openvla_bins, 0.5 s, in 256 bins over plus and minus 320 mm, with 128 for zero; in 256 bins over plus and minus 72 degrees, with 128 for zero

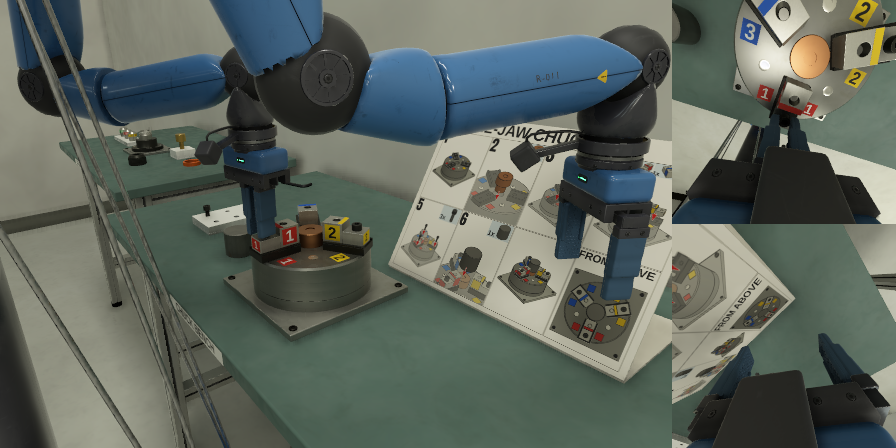R 296 50 562, 3 93 36, 5 35 -93, 94. L -114 4 736, 2 93 36, 73 23 -65, 15. Base. Camera 398, -3 -93 -35

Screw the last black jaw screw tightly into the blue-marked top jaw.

128 128 128 128 128 128 255 128 128 128 128 128 128 82 128 128 128
